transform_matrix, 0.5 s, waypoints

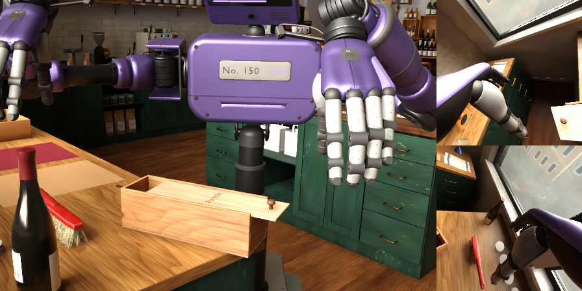R 778 -550 332, 0 0 -100, 100 0 0, 168, tips 26 -18 216, 37 182 218, 7 183 219, -22 184 213, -49 181 180. L 935 148 266, 0 0 -100, -100 0 0, 168, tips 26 19 216, 37 -182 218, 7 -183 219, -22 -184 213, -49 -181 180. Camera 1812 -31 515, -97 -6 -25, -6 100 2
right matrix: 0.000 1.000 -0.002 0.778 1.000 0.000 -0.002 -0.550 -0.002 -0.002 -1.000 0.332; gripper: 0.168; thumb: 0.026 -0.018 0.216; index: 0.037 0.182 0.218; middle: 0.007 0.183 0.219; ring: -0.022 0.184 0.213; little: -0.049 0.181 0.180
left matrix: 0.001 -1.000 0.000 0.935 -1.000 -0.001 0.002 0.148 -0.002 0.000 -1.000 0.266; gripper: 0.168; thumb: 0.026 0.019 0.216; index: 0.037 -0.182 0.218; middle: 0.007 -0.183 0.219; ring: -0.022 -0.184 0.213; little: -0.049 -0.181 0.180

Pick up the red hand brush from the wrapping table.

right matrix: 0.114 0.994 -0.004 0.783 0.994 -0.114 -0.002 -0.538 -0.002 -0.003 -1.000 0.308; gripper: 0.144; thumb: 0.026 0.000 0.218; index: 0.037 0.166 0.219; middle: 0.007 0.168 0.219; ring: -0.022 0.169 0.213; little: -0.049 0.172 0.185
left matrix: 0.001 -1.000 0.000 0.935 -1.000 -0.001 0.002 0.149 -0.002 0.000 -1.000 0.265
